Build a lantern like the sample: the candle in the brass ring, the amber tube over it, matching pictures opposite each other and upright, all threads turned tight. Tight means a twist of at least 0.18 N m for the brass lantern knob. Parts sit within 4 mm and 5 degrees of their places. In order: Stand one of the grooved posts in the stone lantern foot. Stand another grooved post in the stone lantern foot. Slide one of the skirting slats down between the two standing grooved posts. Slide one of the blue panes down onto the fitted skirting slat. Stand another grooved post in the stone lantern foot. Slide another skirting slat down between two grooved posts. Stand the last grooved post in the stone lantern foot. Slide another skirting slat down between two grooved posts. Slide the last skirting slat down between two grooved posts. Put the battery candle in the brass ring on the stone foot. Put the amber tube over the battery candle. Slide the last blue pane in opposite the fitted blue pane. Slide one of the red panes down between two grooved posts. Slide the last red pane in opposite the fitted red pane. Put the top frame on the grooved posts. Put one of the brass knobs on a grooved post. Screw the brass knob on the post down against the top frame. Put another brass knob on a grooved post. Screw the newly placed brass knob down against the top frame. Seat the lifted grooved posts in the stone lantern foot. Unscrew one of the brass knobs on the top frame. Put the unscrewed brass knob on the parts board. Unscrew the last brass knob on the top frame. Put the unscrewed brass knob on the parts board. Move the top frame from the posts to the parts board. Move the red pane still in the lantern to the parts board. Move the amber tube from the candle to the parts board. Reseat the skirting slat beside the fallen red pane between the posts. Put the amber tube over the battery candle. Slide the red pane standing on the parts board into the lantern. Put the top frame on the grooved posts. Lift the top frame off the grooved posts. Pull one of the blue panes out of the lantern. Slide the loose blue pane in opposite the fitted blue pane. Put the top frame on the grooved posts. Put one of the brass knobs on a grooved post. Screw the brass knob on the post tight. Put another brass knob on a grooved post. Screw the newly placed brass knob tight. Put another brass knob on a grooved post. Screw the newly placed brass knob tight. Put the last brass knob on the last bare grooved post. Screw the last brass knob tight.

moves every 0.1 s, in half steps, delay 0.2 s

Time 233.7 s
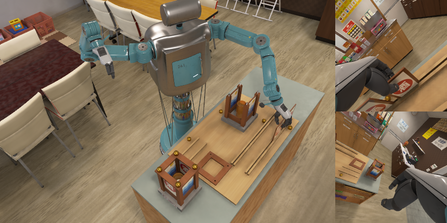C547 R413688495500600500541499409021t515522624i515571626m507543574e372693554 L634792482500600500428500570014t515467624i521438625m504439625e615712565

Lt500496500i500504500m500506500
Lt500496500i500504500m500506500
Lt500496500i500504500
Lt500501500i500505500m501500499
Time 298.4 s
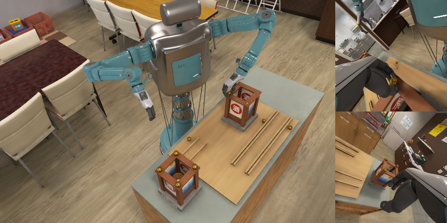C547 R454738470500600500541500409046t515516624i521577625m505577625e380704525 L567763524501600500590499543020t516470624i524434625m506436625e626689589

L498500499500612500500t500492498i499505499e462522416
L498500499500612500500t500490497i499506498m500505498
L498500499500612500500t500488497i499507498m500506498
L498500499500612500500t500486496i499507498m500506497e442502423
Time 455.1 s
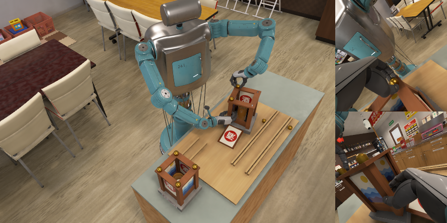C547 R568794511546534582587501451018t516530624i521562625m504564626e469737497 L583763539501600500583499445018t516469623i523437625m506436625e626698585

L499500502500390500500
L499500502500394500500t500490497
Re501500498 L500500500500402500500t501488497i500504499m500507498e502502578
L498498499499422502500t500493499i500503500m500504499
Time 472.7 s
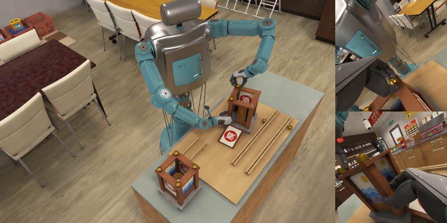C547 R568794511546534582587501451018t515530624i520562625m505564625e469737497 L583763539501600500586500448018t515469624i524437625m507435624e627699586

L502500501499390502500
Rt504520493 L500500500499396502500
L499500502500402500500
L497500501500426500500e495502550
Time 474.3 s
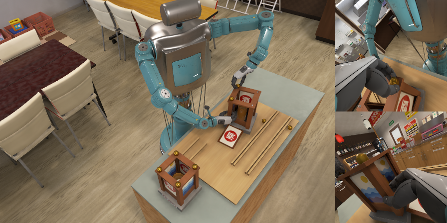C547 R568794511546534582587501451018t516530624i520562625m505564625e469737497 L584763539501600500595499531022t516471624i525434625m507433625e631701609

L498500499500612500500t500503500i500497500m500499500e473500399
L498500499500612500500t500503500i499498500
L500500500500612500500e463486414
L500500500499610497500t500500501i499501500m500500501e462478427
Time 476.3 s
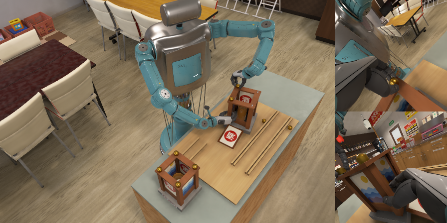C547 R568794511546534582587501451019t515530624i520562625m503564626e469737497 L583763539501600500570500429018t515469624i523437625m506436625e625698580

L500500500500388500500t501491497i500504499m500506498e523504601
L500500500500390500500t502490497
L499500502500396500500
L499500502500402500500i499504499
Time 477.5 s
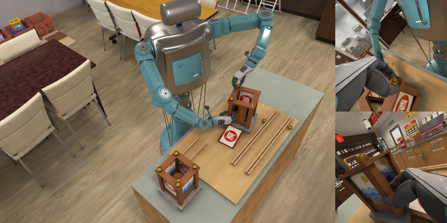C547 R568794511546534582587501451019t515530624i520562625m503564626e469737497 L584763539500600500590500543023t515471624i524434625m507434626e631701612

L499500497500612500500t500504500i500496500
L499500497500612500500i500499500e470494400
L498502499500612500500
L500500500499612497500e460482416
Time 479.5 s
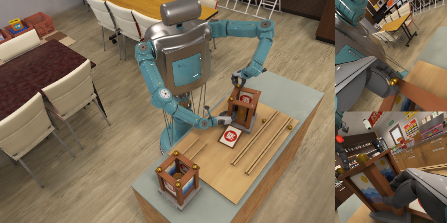C547 R568794511546534582587501451018t515530624i520562625m503564626e469737497 L583763539501600500559500420019t514470624i523437625m506437624e623697577

L501500503498388499500i499508498
L499500502498390499500m500507498
L499500502499392502500
L499500502497398501500e504504589
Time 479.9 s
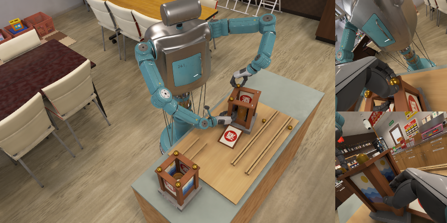C547 R568794511546534582587501451018t515530624i520562625m503564626e469737497 L584763539501600501599499489018t515470623i523437625m506438625e630698597

L499500502498406499500
L499500502500430500500t502487497i499507498m500505498
L497500501499466502500t501488497
Lt500489497i499506498m500504498
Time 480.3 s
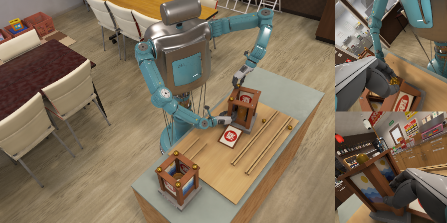C547 R568794511546534582587501451018t515530624i520562625m503564626e469737498 L584763539501600500580499560018t516470624i524437625m506438625e631699615

L500500500t500490497
Lt500491498i500505499m500503499
Lt501487496i499507498m500505498
Lt501486496i499508498m500506498
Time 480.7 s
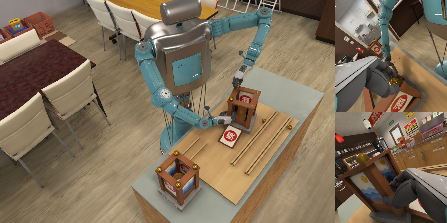C547 R568794511546534582587501451018t515530624i520562625m503564626e469737498 L583763539500600500570500571018t515470624i524437625m506438625e631700618

Lt501484495i499509497m500508497
hold
hold
L500498500
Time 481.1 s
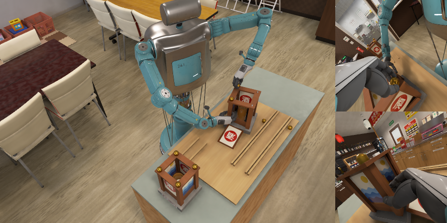C547 R568794511546534582587501451018t515530624i520562625m503564626e469737498 L583763539500600500570500571018t515470624i524437625m506438625e631700618

L500496500
L500494500
Le501508503
hold
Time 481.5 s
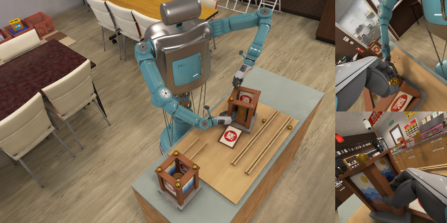C547 R568794511546534582587501451018t515530624i520562625m503564626e469737498 L583763539500600500570500571017t515470624i525437625m507438625e631700618

hold
L500498500
hold
hold
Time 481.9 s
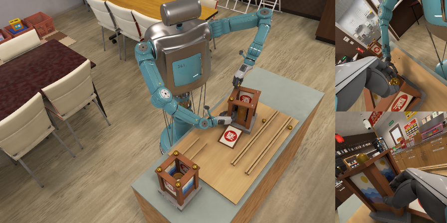C547 R568794511546534582587501451018t515530624i520562625m503564626e469737497 L583762539500600500570500571017t515470624i525437625m507438625e631701618

L500488500
L501476503
L507466509500498500500
L521468519500496500500
L546498535500494500500
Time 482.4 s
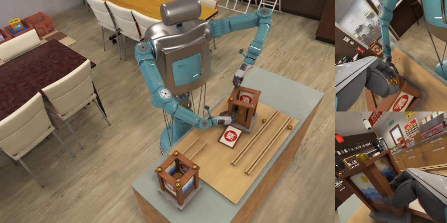C547 R568794511546534582587501451018t515530624i520562625m503564626e469737497 L583759539500600500570500571017t515470624i525437625m507438625e631700619

L566534552500490500500
L574558559500488500500t502484496
L570568557500488500500
L558582549503488499500
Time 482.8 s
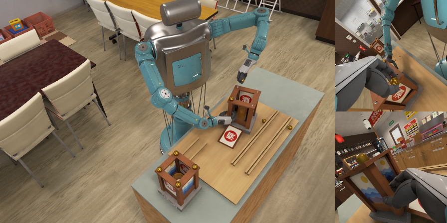C547 R568794511546534582587501451018t515530624i520562625m503564626e469737497 L592759546500600500567501575017t515470624i525437625m507438625e629705631

L545592539503488499500
L534600528501486498500
L528606522500486500500t503484495m499506498
L521610517500488500500
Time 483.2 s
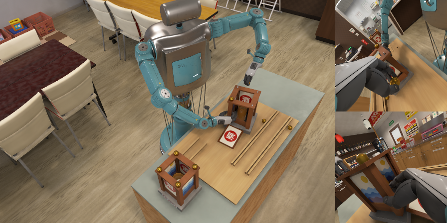C547 R568794511546534582587501451018t515530624i520562625m503564626e469737497 L605776557499600500560500580017t515470624i525437625m507439625e624711643

L516608513501490498500
L513600511499490497500
L510590508498492499500e515514452
L507578505500494500500e510522459
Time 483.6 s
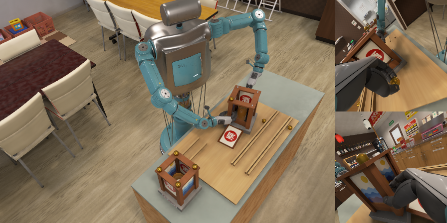C547 R568794511546534582587501451018t515530624i520562625m503564626e469737497 L610799561500600501552500585017t515469624i525437625m506439625e627711638

L504562501
L501536503
hold
hold
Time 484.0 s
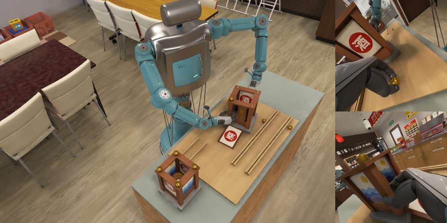C547 R568794511546534582587501451018t515530624i520562625m503564626e469737497 L611816562500600500548500588017t515469624i525437625m506439625e629715629

hold
hold
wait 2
L500508500
L500514500
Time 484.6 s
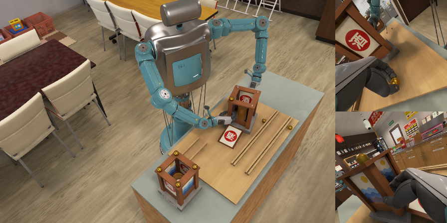C547 R568794511546534582587501451018t515530624i520562625m503564626e469737497 L611818562500600500548500588017t516469624i525437625m506439625e629716628

L500510500
L498504499t502488497i498507498m500504499
Lt501496499i499502499m500501499
Lt500501500i500499500m500499500
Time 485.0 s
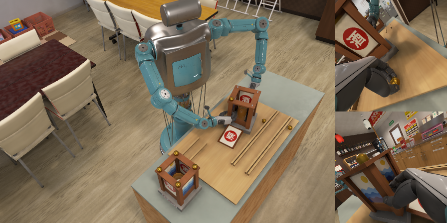C547 R568794511546534582587501451018t515530624i520562625m503564626e469737497 L611820562500600500548500588017t516469624i525437625m506439625e629717627

Lt500501500m500499500
Lt500502500i500498500m500498500
Lt500502500i500498500m500497500
Lt500505500i500494500m500493500
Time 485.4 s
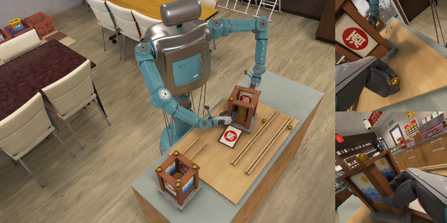C547 R568794511546534582587501451018t515530624i520562625m503564626e469737497 L611820562500600500548500588020t516471624i525435625m506438625e629717627

Lt500505500m500492500
hold
Li499498500
hold
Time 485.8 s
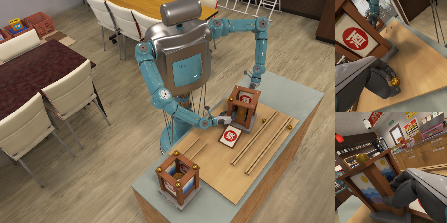C547 R568794511546534582587501451018t515530624i520562625m503564626e469737497 L611820562500600500548500588030t515476624i525430625m506432625e629717627

hold
hold
L500466500
L500432500500502500500t500502500i500499500m501499500
L496414494500514500500
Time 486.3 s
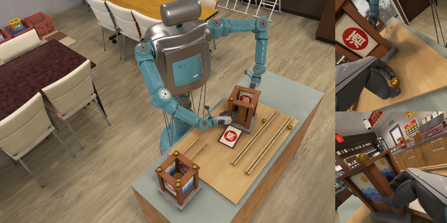C547 R568794511546534582587501451018t515530624i520562625m503564626e469737497 L611820562500600500548500588034t515477624i524429625m506429625e629717627

Rt502519494i500486495m501493497 L489410489500526500500
L487408484500534500500
L487410484500538500500
L487410484500540500500
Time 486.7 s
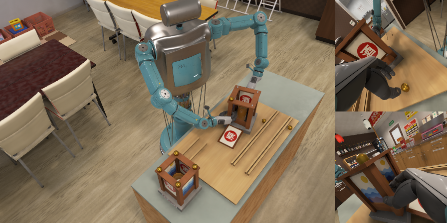C547 R568794511546534582587501451018t515530624i520562625m503564626e469737497 L610803561500600500557500582036t515479624i524428625m507428625e628712636

L485410483501538503500
L484412481502538501500
L482416480500538500500
L479422477500538500500
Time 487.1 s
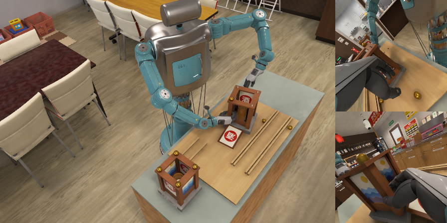C547 R568794511546534582587501451018t515530624i520562625m504564626e469737497 L607784557500600500577500563036t515479624i524428625m507428625e627710636

L476426473502538501500
L472434467502538501500
L469440464500538500500
L465448458500538500500
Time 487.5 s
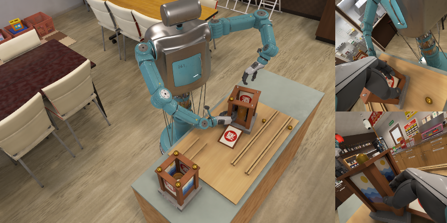C547 R568794511546534582587501451018t515529624i520562625m504563626e469737497 L603767552500600500592500539036t515479624i524428625m507428625e630708628

L460456454500538500500
L456466448500538500500
L452472442500536500500
L447480438501536503500
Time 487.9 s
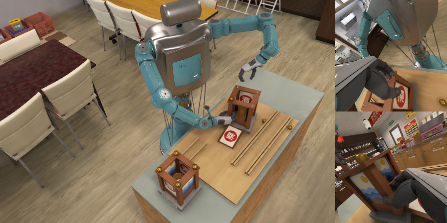C547 R568794511546534582587501451018t515529624i520562625m504563626e469737497 L595755544501600500599499511036t515479624i524428625m507428625e632704612

L444486435500538500500
L441490432500538500500e464488389
L439492431500538500500e454488392
L439498431500538500500e446494397
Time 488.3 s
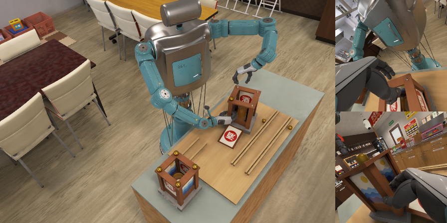C547 R568794511546534582587501451018t515529624i520562625m504563626e469737497 L584750531500600500599500484036t515479624i524428625m507428625e628701590

L444508435498534499500e442500406
L460528454498524499500
L478542474498514499500
L491532490
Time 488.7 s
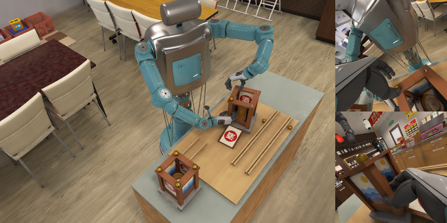C547 R568794511546534582587501451018t515529624i520562625m504563626e469737497 L572750516500600500590500457036t515479624i524428625m507428625e617700567

hold
L500500500500500500500
hold
hold
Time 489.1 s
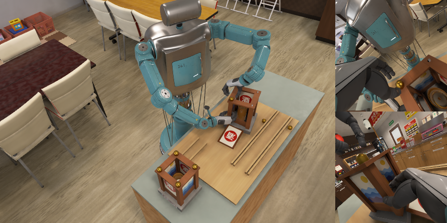C547 R568794511546534582587501451018t515529624i520562625m504563626e469737497 L569756512500600500588500452036t515479624i524428625m507428625e613703562

hold
hold
L499508502500512500500
L501518503500522500500
L500522500500524500500
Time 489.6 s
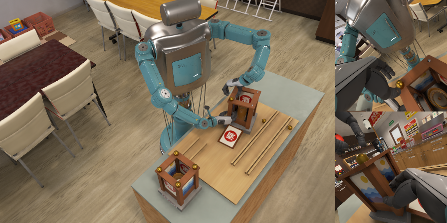C547 R568794511546534582587501451018t515529624i520562625m504563626e469737497 L569756513500600500587500451036t515479624i524428625m507428625e613703562

L500522500500520500500
L500524500500512500500
L502524501
L500516500
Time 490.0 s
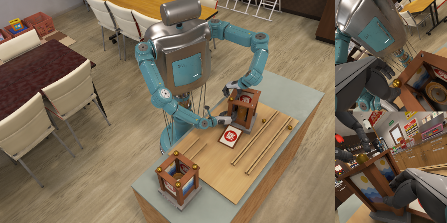C547 R568794511546534582587501451018t515529624i520562625m504563626e469737497 L569761513500600500578500438036t515479624i524428625m507428625e611706559

hold
hold
Rt503519494i500487495
hold
hold
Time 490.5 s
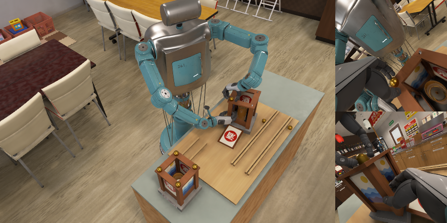C547 R568794511546534582587501451018t515529624i521562625m504563625e469737497 L569763513500600500578500437036t515479624i524428625m507428625e610707559

Lt500495500i500505500m500505500
L501500503
Lt500495500i500505500
Lt500496500i500505500m500505500
Lt500496500i500505500m500505500
Lt500496500i500505500m500505500
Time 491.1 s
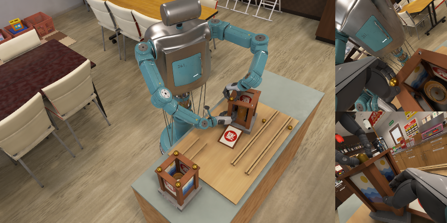C547 R568794511546534582587501451018t515529624i521562625m504563625e469737497 L569763513500600500578500437027t515474624i524432625m507432625e611707559

Lt500496500i500505500m500499500
Lt500501500i500505500
Lt500495498i500503499m499504498
Lt501484495i498507497m499510497
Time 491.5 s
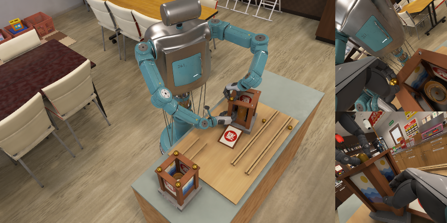C547 R568794511546534582587501451018t515529624i521562625m504563625e469737497 L569763513500600500578500437020t516471625i524437626m507435626e611707559

Lt501482495i498507497m499511497
L500498500500498500500t502481494i498509497m500510497
L500498500500490500500t502480493m500511496
L500498500500482500500t502479492i499510496m499512495e511492511
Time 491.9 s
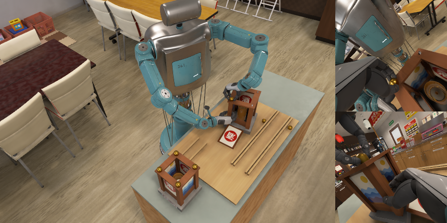C547 R568794511546534582587501451018t515529624i521562625m504563625e469737497 L569763513500600500578500437017t515469624i523439625m506436625e611707559

L500500500500476500500t503476491i498511496m499514494
L500498500500476500500t504473489i498513495m499515493
L500498500500476500500t505472489m499516493
L500500500500478500500m499516493
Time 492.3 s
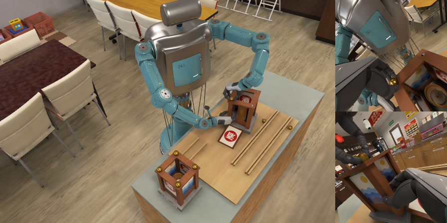C547 R568794511546534582587501451018t515530624i521562625m504564625e469737497 L569763513500600500585500448016t514469624i524440625m506435626e613707561

L500500500498486499500
hold
L500498500500498500500t508473489
hold
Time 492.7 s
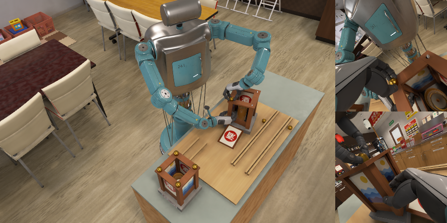C547 R568794511546534582587501451018t515530624i521562625m504564626e469737497 L569763513500600500591500459015t512468623i525440625m506436625e615707564

L500500500500498500500
L498500499500490500500
L498498499500480500500t509473489i496513495
L498498499500476500500
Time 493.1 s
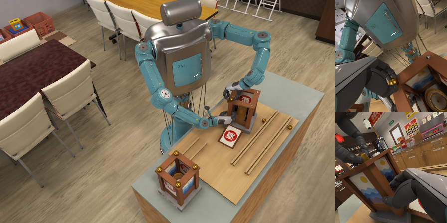C547 R568794511546534582587501451018t515530624i521562625m504564626e469737497 L569763513500600500592500460015t512468623i525440625m506436625e615707564

L501498498500478500500
L501498498500486500500t511472489
hold
hold
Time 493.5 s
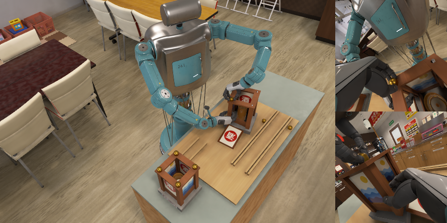C547 R568794511546534582587501451018t515530624i521562625m504564626e469737497 L569763513500600500597500474015t511468623i524440625m505436625e617707567

L498500499498488499500
L498500499500478500500t512472488m500517492e511490517
L500498500500476500500
L500500500500478500500
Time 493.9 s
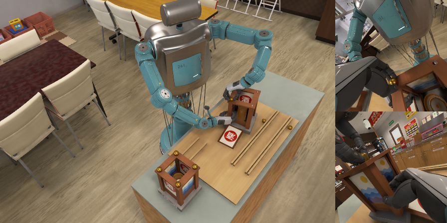C547 R568794511546534582587501451018t515530624i521562625m504564626e469737497 L569763513500600500598500480015t512468624i524440625m505436625e618707568

L500500500500484500500
Lt504473489i497516494m500514494
hold
hold
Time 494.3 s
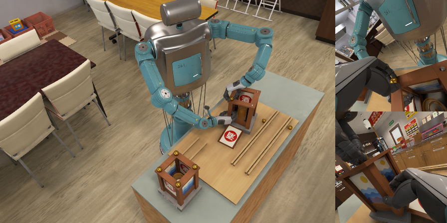C547 R568794511546534582587501451018t515530624i521562625m504564626e469737497 L569763513500600500600500493015t520468624i524438625m505438625e620706571

L500500500500490500500
L501500498500482500500t500473489
L500498500500478500500
L500498500500478500500
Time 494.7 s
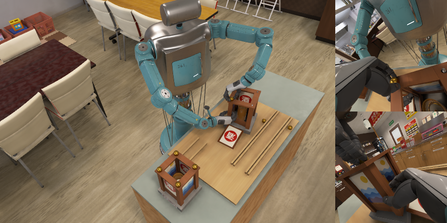C547 R568794511546534582587501451018t515530624i521562625m504564626e469737497 L569763513500600500600500498015t520468624i524438625m505438625e621706572

L500500500500486500500
hold
hold
Lt500479492i498512495m500510495
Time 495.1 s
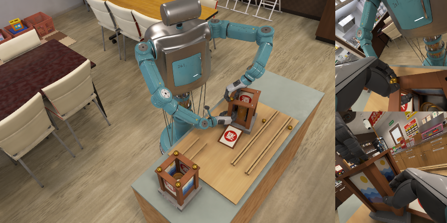C547 R568794511546534582587501451018t515530624i521562625m504564626e469737497 L569763513500600500599500510015t519468624i524438625m505438625e622705575

L500500500501510498500t500493498i499504499m500504499
L500500500499548497500t500501500i500499500m500499500
L500500500498586499500t500501500i500499500m500499500e459506435
L501500498500604500500t499502500i500499500m500498500
L501500498500608500500t499502500i499499500m500498500
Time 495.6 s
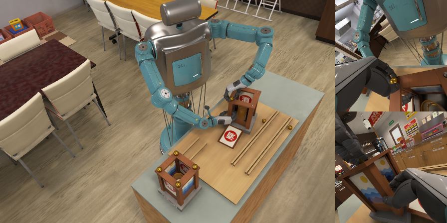C547 R568794511546534582587501451018t516530624i521562625m504564625e469737497 L569763513501600500600499495017t520469624i524437626m505437625e621706572

L498500499501608498500t498506500i499496500m500494500e430498427
L497500501501608498500t498503500i499497499m501496499
L497500501501608498500t498503500i500496499m501496499e435478447
L497500501500608500500t497498500i500504500m501503500e443464458
